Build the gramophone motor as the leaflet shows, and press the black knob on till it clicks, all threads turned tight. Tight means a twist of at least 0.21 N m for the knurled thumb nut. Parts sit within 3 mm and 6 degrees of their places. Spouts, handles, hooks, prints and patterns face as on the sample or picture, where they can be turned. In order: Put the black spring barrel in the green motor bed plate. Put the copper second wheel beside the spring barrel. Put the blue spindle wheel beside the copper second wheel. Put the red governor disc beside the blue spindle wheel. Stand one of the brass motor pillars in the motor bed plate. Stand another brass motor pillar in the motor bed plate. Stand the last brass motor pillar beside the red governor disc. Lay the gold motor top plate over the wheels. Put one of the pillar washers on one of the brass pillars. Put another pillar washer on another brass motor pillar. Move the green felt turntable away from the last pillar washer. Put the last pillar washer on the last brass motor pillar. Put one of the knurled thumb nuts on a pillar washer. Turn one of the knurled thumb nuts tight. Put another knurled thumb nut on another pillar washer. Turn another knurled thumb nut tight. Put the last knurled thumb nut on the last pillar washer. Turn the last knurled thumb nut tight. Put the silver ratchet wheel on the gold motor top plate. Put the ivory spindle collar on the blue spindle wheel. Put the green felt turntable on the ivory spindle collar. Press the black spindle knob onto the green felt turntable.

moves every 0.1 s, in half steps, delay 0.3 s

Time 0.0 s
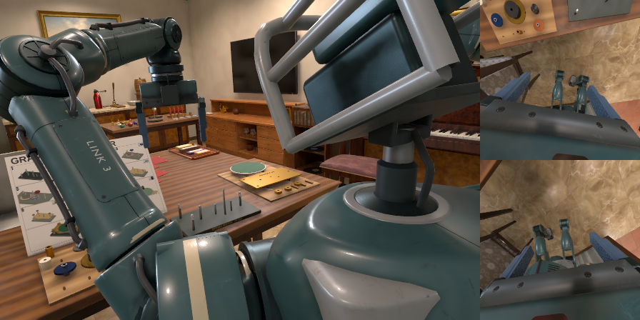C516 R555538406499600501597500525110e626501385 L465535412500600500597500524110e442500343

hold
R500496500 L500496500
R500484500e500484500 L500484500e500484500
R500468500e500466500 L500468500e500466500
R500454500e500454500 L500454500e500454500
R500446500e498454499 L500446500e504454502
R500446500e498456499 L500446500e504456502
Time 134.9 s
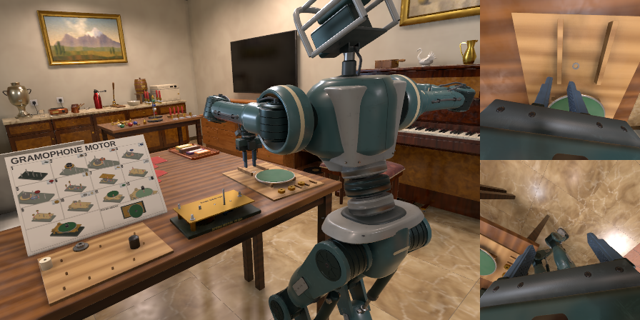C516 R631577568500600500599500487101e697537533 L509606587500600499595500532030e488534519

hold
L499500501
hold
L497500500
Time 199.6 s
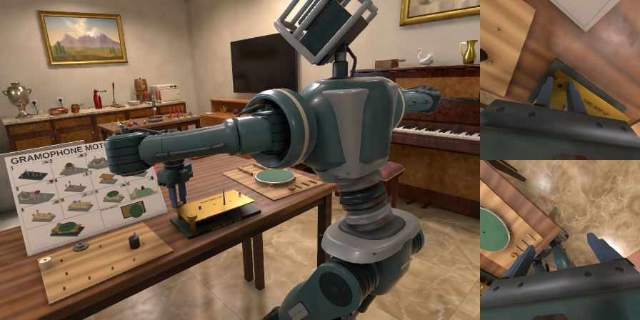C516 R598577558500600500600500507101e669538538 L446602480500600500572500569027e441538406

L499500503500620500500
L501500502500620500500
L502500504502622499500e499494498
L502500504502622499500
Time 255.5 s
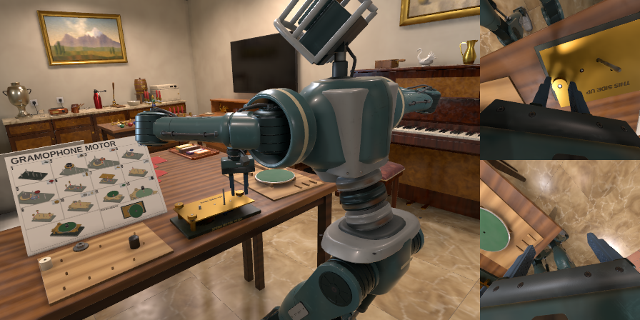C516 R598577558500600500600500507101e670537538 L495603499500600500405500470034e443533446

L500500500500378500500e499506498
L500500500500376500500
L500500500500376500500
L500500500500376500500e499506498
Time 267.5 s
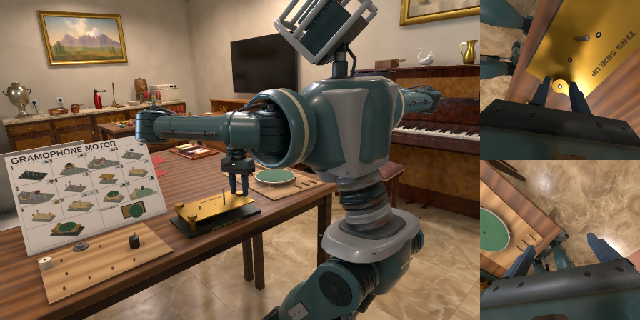C516 R598577558500600500600500507101e670537538 L495603499500600500417500556037e443531446

L477468489500472500500
L454476478500446500500
L435486472500424500500
L428494466500414500500e487496422
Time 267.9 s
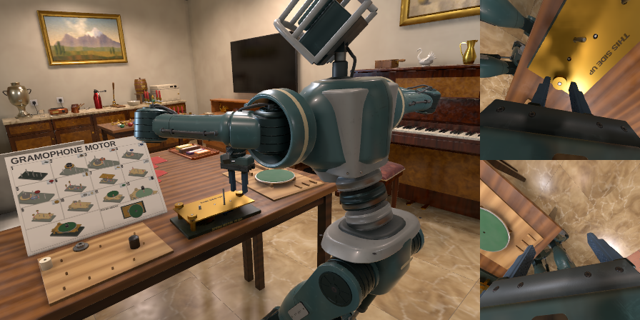C516 R599577559500600500600500507101e670537538 L493599498500600500413500550037e443529444

L424500463500410500500e491496422
L424500463500408500500e495500427
L423500466498408501500e498502432
L423500464498408501500
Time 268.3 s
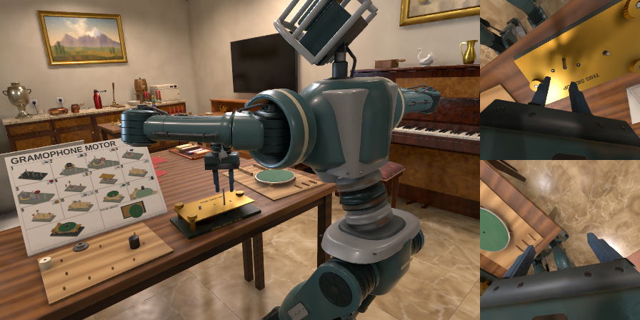C516 R598577558500600500600500507101e669538538 L479597491500600500400500492037e440529427

L424502463498410501500
L425500465501410502500
L425500465500410500500
L424500463500410500500
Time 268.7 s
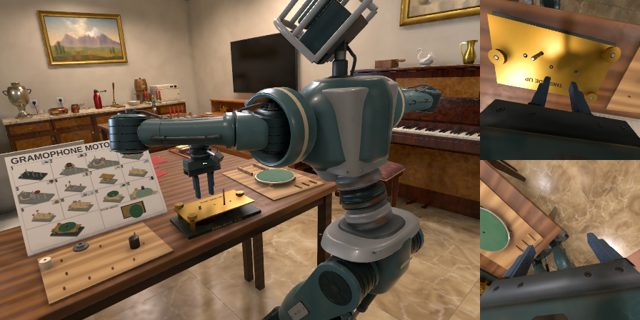C516 R598577558500600500600500507101e670537538 L463597484500600500426500432037e440530413

L423500464498410501500
L423498466498410501500e511496463
L425498465498410501500
L424498463501408502500
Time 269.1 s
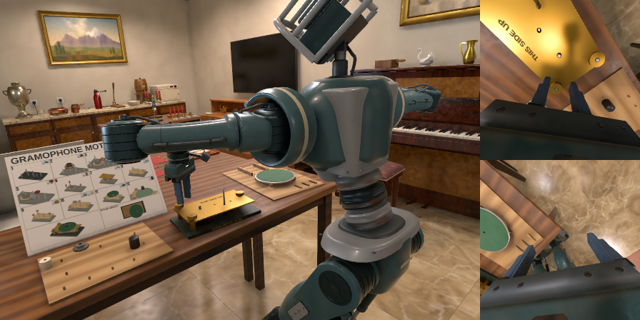C516 R598577558500600500600500507101e670537538 L447597476500600500484500401037e442531402

L424500463501410502500
L425502465498410501500
L425500465498410501500
L424498463500410500500
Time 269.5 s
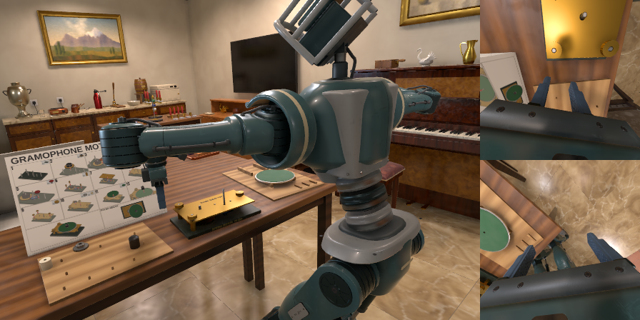C516 R598577558500600500600500507101e669538538 L431597469500600500548500412037e444532395

L424500463501410502500e504496494
L423500466499408503500e500494500
L423500466499410503500e498496505
L425500465500410500500
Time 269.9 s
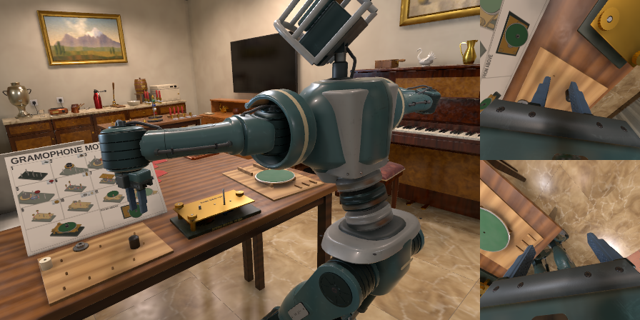C516 R598577558500600500600500507101e669538538 L415596461501600500592499460037e445532393

L424500463500410500500
L424500463498410501500
L423502464499410503500
L425510465501414502500
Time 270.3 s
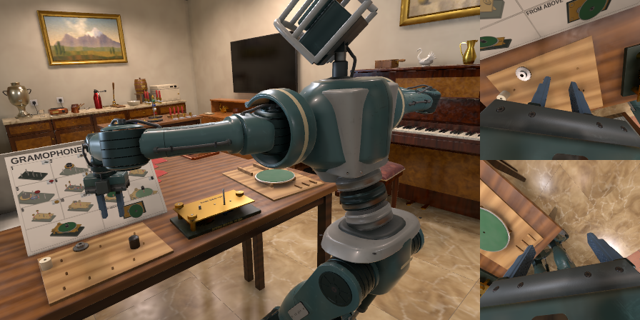C516 R598577558500600500600500507101e670537538 L399596454501600500597499525037e444532395

L436530469501424502500
L451546477499438503500e490512534
L472548487499464503500e493510526
L488538495
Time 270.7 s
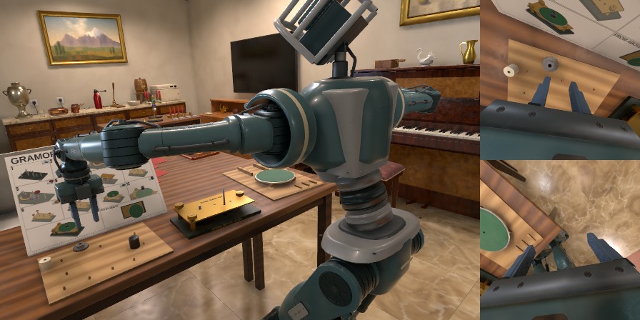C516 R598577558500600500600500507101e670537538 L384599447501600500565499576037e442533401

L499522498
L501508502500500500500
hold
L500500500
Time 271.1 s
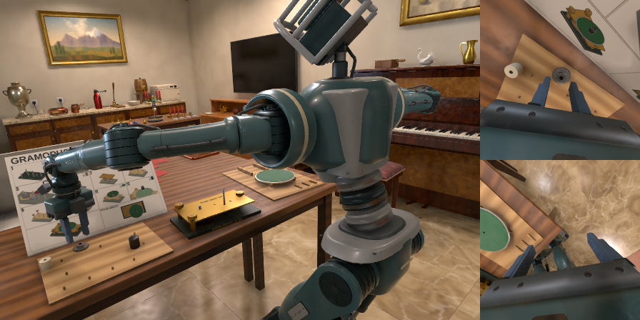C516 R598577558500600500600500507101e670538538 L380607445500600500551500586037e441535405

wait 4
L499500498
hold
hold
hold
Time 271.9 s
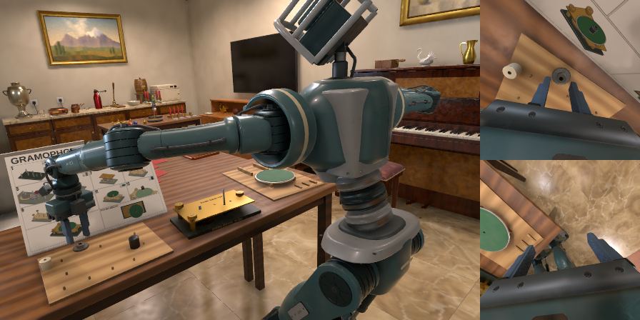C516 R598577558500600500600500507101e669537538 L380607445500600500551500586037e441535405

L499506503
L500512504
L498516505
L499518503
L499520503
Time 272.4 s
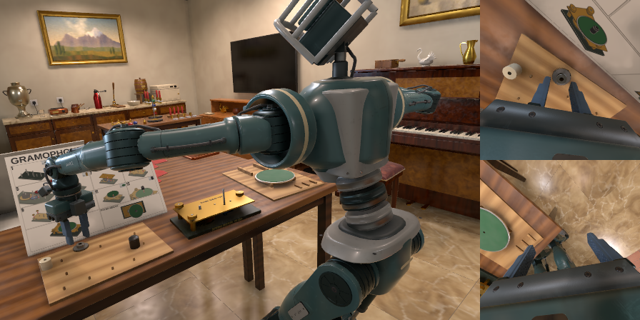C516 R598577558500600500600500507101e669537538 L380609445500600500551500586037e441536405

L500520500
L500514500
L500504500
hold
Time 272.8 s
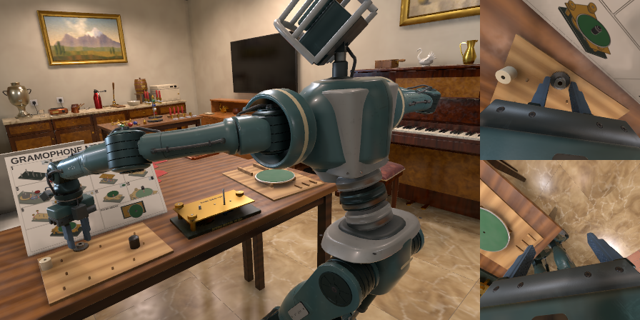C516 R598577558500600500600500507101e669537538 L380613446500600500551500586037e441538407

L500498500500500500496
L500500500
L500500500500500500496
hold
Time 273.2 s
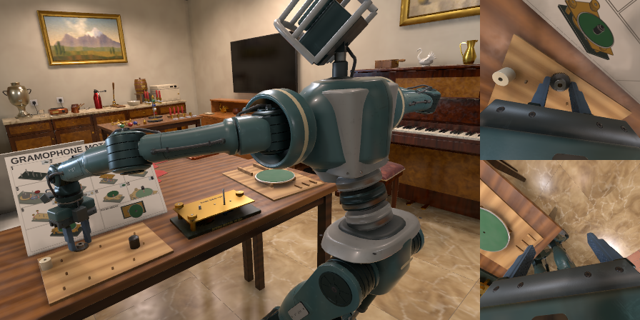C516 R598577558500600500600500507101e669537538 L380613446500600500551500586034e441538407

L500500500500500500496
hold
L500500500500500500496
hold
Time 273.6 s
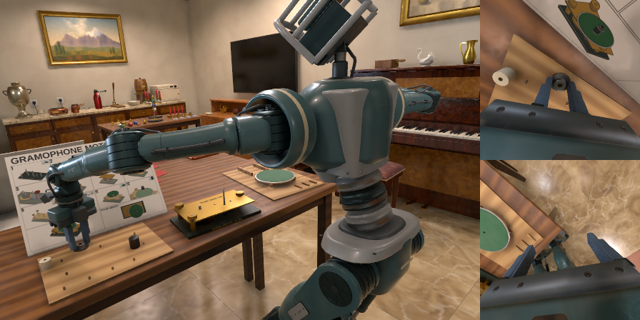C516 R598577558500600500600500507101e669537538 L380613446500600500551500586026e441538407

L500500500500500500496
hold
L500500500500500500496
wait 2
L500486500
L505470502
L531460514500504500500
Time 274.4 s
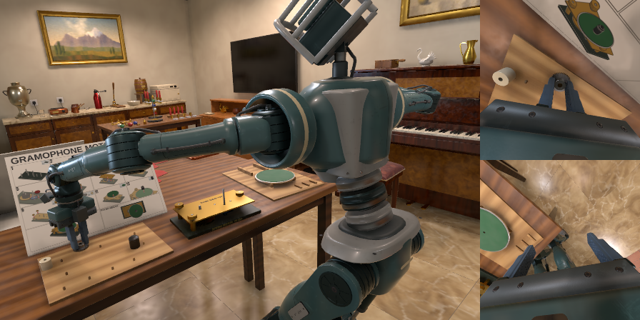C516 R598577558500600500600500507101e669537538 L380613446500600500551500586021e441538407

L559464525500506500500
L582470536500508500500
Re500502500 L593476541502508499500e511484459
L597478544501510497500
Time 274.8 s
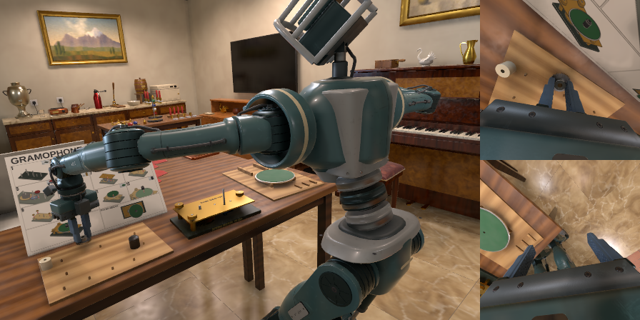C516 R598577558500600500600500507101e669537538 L386606448500600500553501585021e442535401

L599480543501510497500
L599482543499510498500
L599480543500508500500
L599480543502508499500
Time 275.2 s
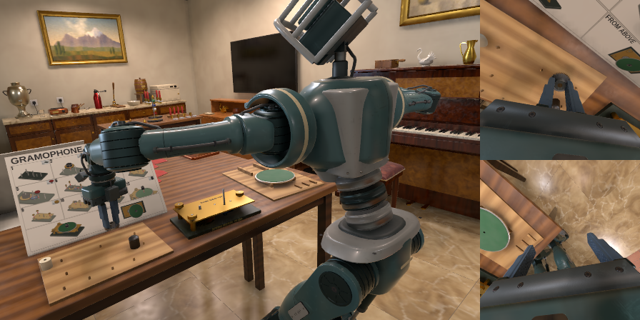C516 R598577558500600500600500507101e669538538 L405602457500600500559500581021e444532394

L601480542501510497500
L599480543501510497500e495490518
L599480543499510498500e491486527
L598480541499510498500
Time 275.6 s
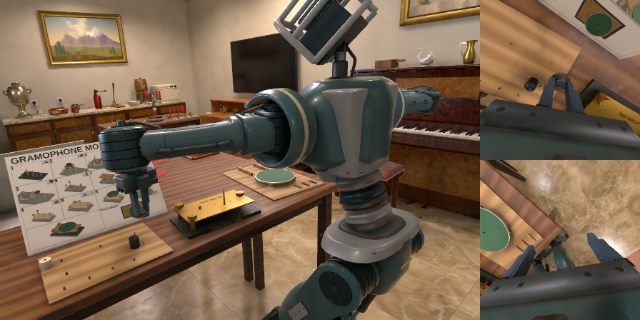C516 R598577558500600500600500507101e669538538 L426597466499600500564500577021e445532393

L596482542499510498500
L593486541502510499500
L582494536502508499500
L553510523
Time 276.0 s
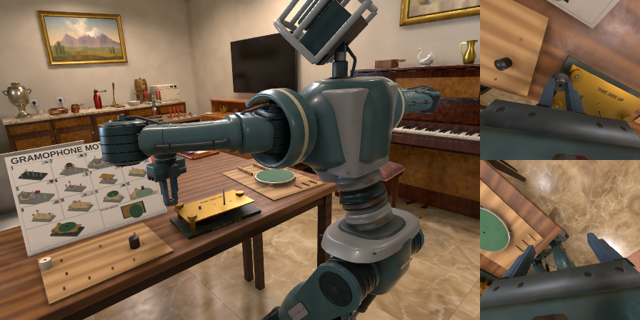C516 R598577558500600500600500507101e669538538 L447593474500600499569501572021e442530400

L525522510
L505520502
hold
L500500500
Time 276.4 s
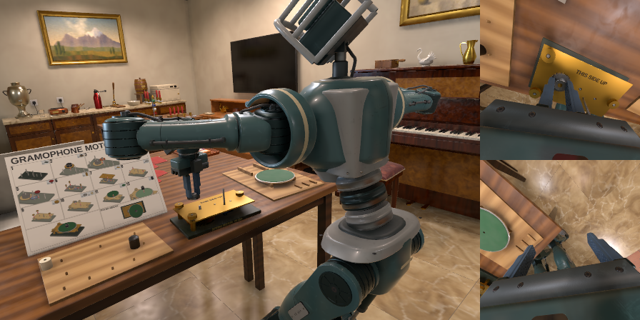C516 R598577559500600500600500507101e669538538 L459595479500600500572500570021e441530407

hold
hold
hold
L507502496
L514504491
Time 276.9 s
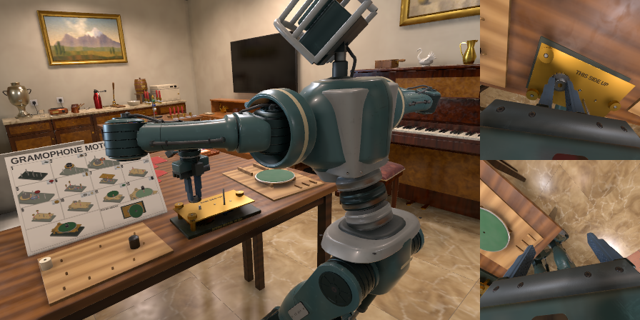C516 R598577558500600500600500507101e669538538 L459596479500600500572500570021e441530407

L516506488e502496495
L517506489
L513506494
L505510496
L501510497
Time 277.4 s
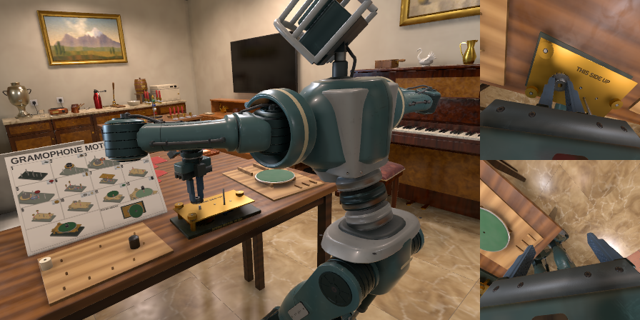C516 R598577558500600500600500507101e669538538 L461597478500600500572500570021e441530406

L500510500
L500512500
L500514500
L500514500
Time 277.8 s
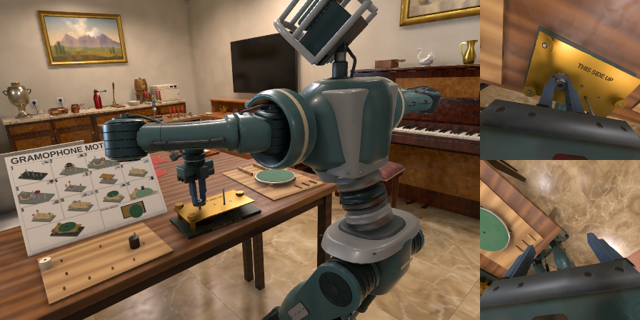C516 R598577558500600500600500507101e669538538 L463599477500600500572500570021e441531406

L500514500
hold
L500504500
hold
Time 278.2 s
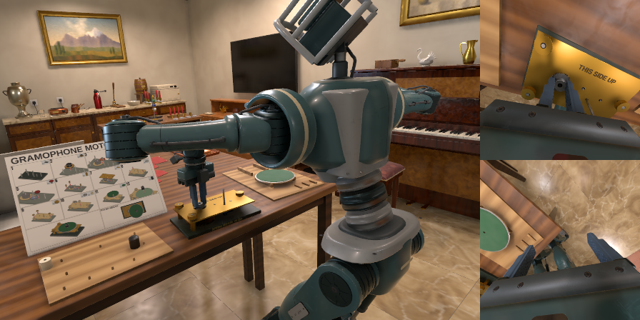C516 R598577558500600500600500507101e669538538 L463602477500600500572500570021e441532406

hold
L500500500500502500510
hold
L500500500500500500500
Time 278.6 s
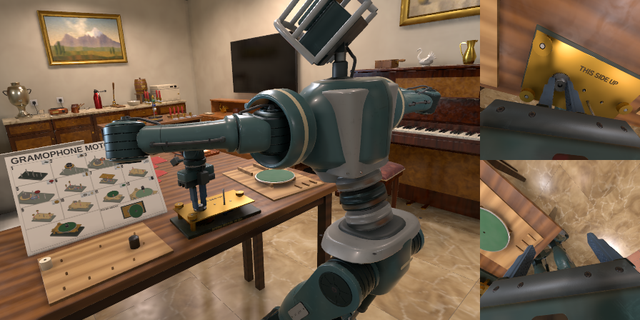C516 R598577558500600500600500507101e669538538 L463603477500600500572500570021e441532407

hold
L500496500
L500484500
L496472497500500500509
L475472485500498500500
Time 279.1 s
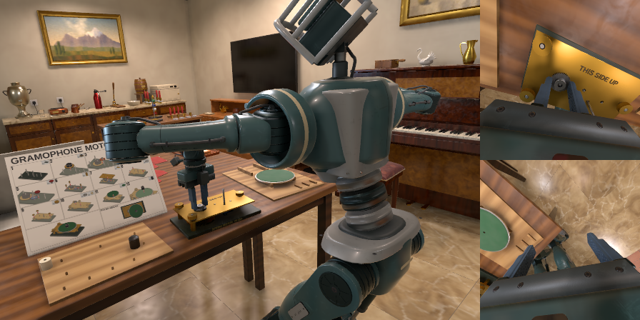C516 R598577558500600500600500507101e669538538 L463603477500600500572500570031e441532407

L448478470500494500500
L424488457500492500500
L414498451500490500500
L405504446498490501500
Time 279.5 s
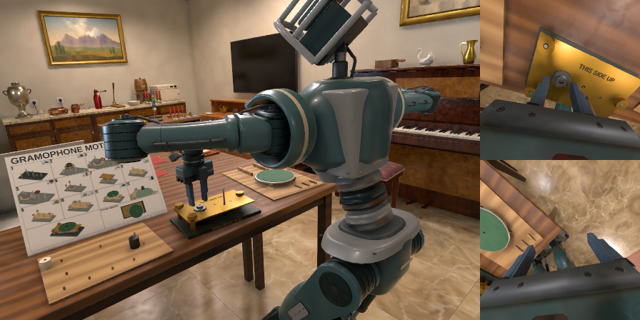C516 R599577559500600500600500507101e669538538 L459598475500600500571500570040e442531401

L407506445498490501500
L408504447498490501500
L405504446500490500500
L408504447501490502500
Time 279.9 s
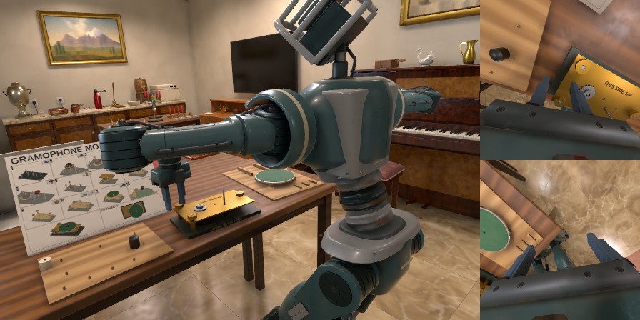C516 R598577558500600500600500507101e669538538 L441597465500600500566500575040e446533389

L408504447499490503500
L407504445498490501500
L407504445500490500500e500496500
L405504446501490502500e496494506
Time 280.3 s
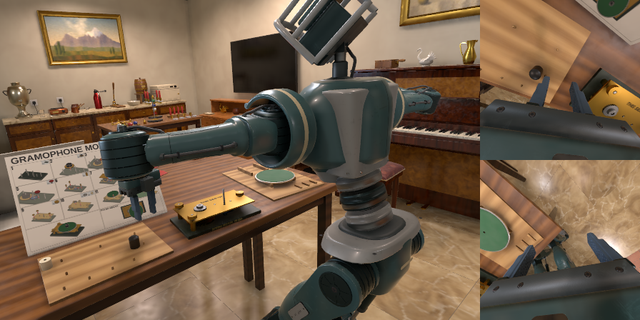C516 R598577558500600500600500507101e669538538 L421598453500600500560500580040e449534384

L405504446499490503500e492496515
L408504449498490501500e487498524
Re501498502 L408504447498490501500e484498532
L408504447499490503500e481500543
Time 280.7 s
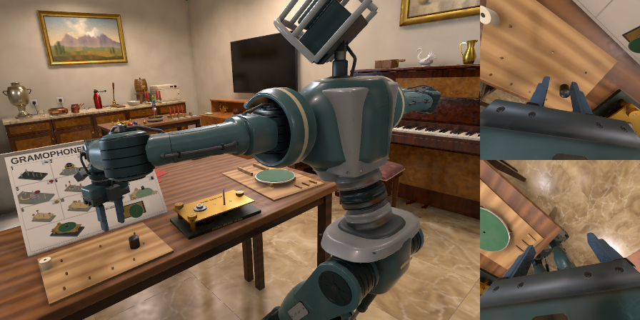C516 R598577558500600500600500507101e670537538 L402599442501600501554499584040e448533385

L408504449499490503500e479502553
L417506454498492501500
L430510461498492501500
L449518474
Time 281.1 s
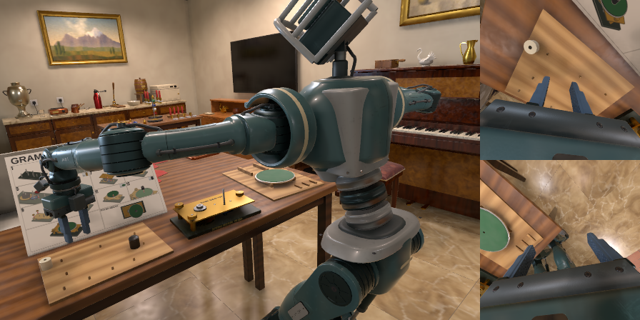C516 R598577558500600500600500507101e670537538 L382600431500600500548500588040e444533394

L473528486
L488524495
L497512499
hold
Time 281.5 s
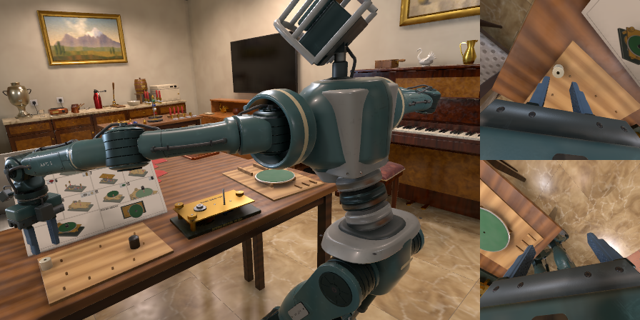C516 R598577558500600500600500507101e670537538 L369603424501600500544500590040e441536406

hold
L498502501
L498510501
L499518503
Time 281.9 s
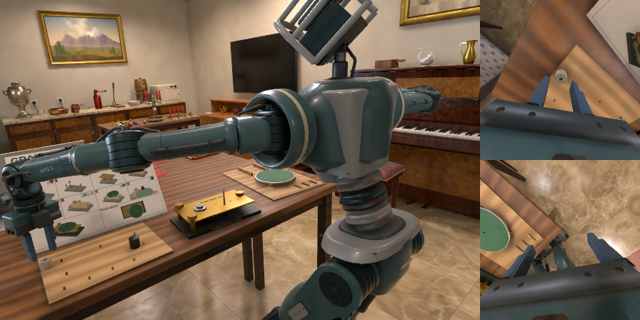C516 R598577558500600500600500507101e670537538 L369605424500600500544500590040e441537407

L499524503
L499526503
L499526503
L500522500
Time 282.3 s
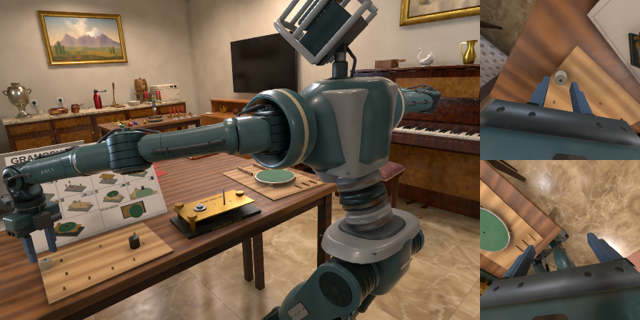C516 R598577558500600500600500507101e669537538 L368608424500600500544500590040e440539409

L500512500
hold
L500500500
L500500500500500500496
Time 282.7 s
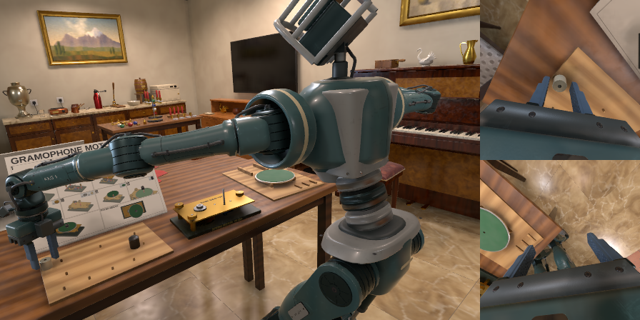C516 R598577558500600500600500507101e669537538 L368613424500600500544500590040e440542411

hold
L500500500500500500496
L500500500500500500496
L500500500500500500496
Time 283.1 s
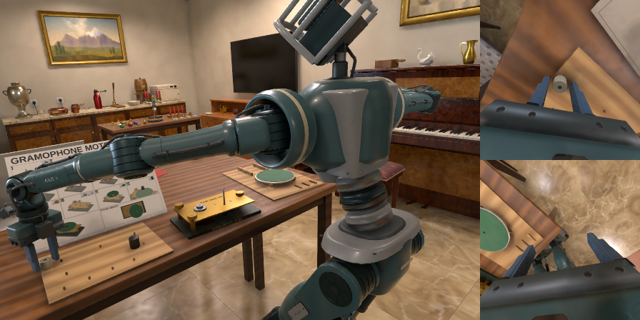C516 R598577558500600500600500507101e670537538 L368613424500600500544500590036e440542411

L500500500500500500496
L500500500500500500496
L500500500500500500496
L500500500500500500496
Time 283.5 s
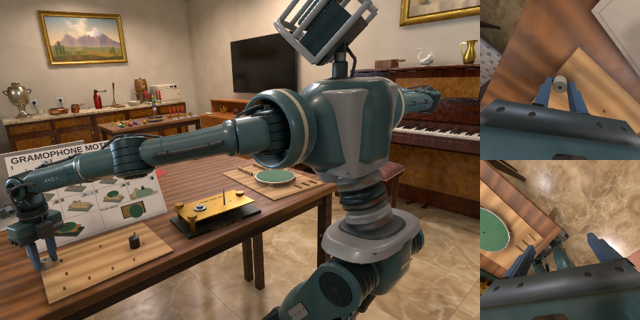C516 R598577558500600500600500507101e669537538 L368613424500600500544500590028e440542411

L500500500500500500496
hold
L500500500500500500496
hold
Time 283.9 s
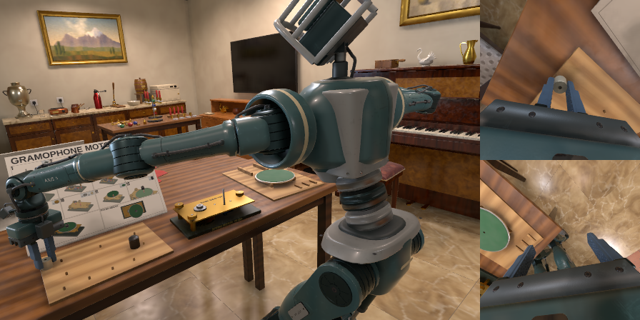C516 R598577558500600500600500507101e669537538 L368613424500600500544500590023e440542411

hold
L500486500
L504472503
L521464512500502500500
L543466524500506500500
L564470536502508499500
L580476546502510499500e522476427
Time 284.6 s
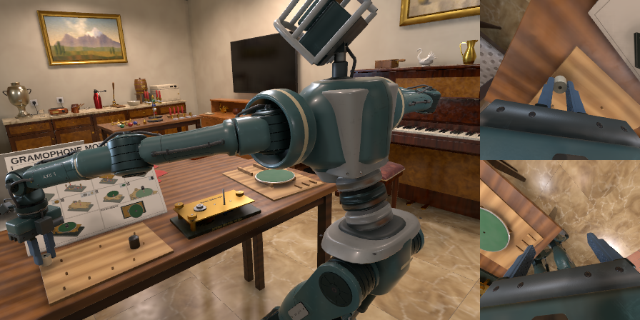C516 R598577558500600500600500507101e669537538 L370608425500600499545500590023e441538406

L590478552502512499500
L595478554502512499500
L594480552501512497500
L592478553501514497500
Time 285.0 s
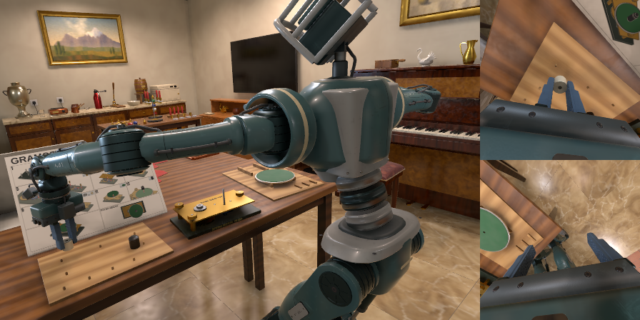C516 R598577558500600500600500507101e670537538 L385602434499600500551501586023e446533390

L592480553501514497500
L592478553499512498500
L592478553499512498500
L592478553501512497500
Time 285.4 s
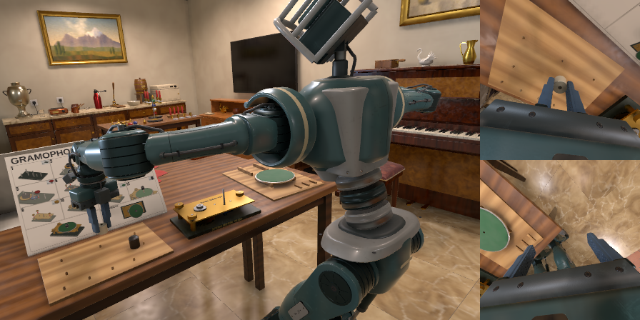C516 R598577558500600500600500507101e670537538 L405598444499600500558500581023e449533384

L592478553501512497500
L592478551502512499500
Re501500502 L592478551500514500500e487488524
L592480551499514498500e485482534
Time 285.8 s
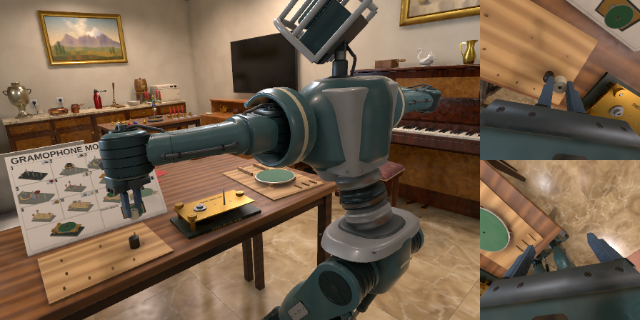C516 R598577558500600500600500507101e670537538 L424593455500600500565500576023e449532384

L592478553499512498500e481482543
L592478551501512497500
L592476551502512499500
L592478551502512499500
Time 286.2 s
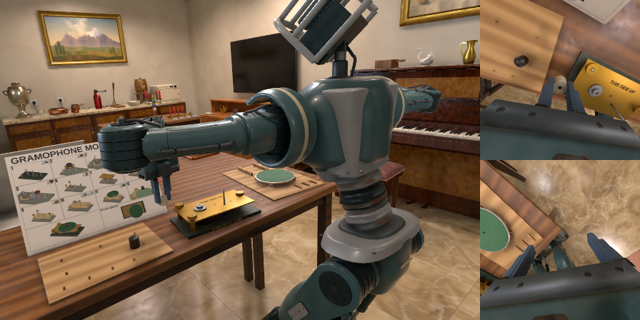C516 R598577558500600500600500507101e670537538 L443589465499600500572501570023e446530390

L592478551499512498500
L592478551499512498500
L588482548499512498500e488476586
L584488546502512499500e496476587
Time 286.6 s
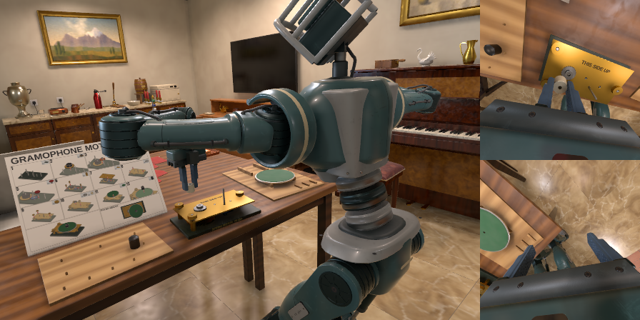C516 R598577558500600500600500507101e670537538 L462584476499600500578501563023e442526404

L561502535502510499500e498486565
L534520519
L510524506
hold
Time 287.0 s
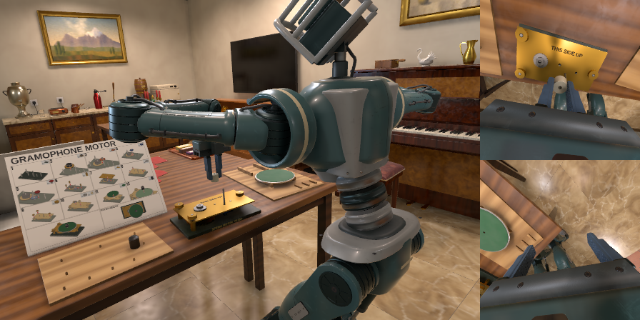C516 R599577559500600500600500507101e670537538 L479581485499600500583501556023e440522421

hold
hold
L505504491
L508508485
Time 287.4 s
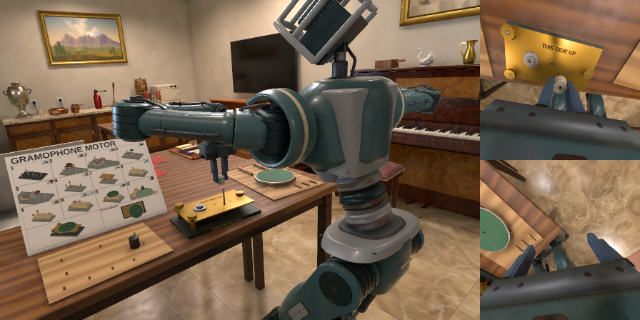C516 R598577558500600500600500507101e670537538 L480584486500600500583500556023e440523422

L508510485
L506510490
L505510496
L501512497
L500514500
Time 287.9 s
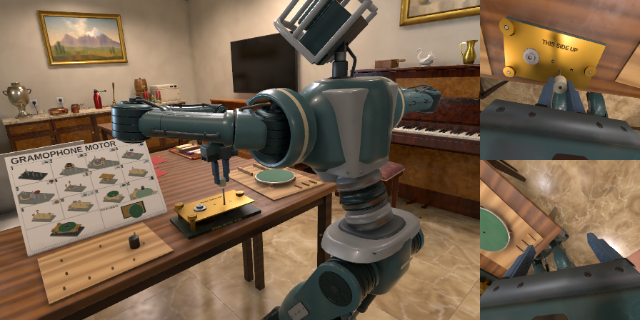C516 R598577558500600500600500507101e670537538 L482586483500600500583500556023e440524421

L500518500
L500530500
L500542500
L500548500
